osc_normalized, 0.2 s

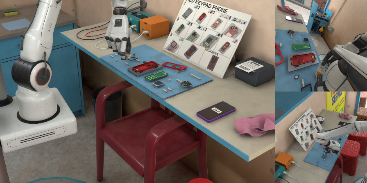R 530 167 58, 13 1 -99, -60 -79 -9, 25, tips 24 35 155, 24 99 156, 9 64 89, -15 61 79, -31 59 72. Base. Camera -131 -1332 791, 37 79 -49, 90 -44 -2

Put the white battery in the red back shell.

[0.013, -0.028, -0.001, -0.019, 0.011, 0.227, 0.86, 0.000, 0.000, 0.000, 0.000, 0.000, 0.000, 0.000, 0.000, 0.000, 0.000, 0.000, 0.000, 0.000, 0.000, 0.000, 0.000, 0.000, 0.000]
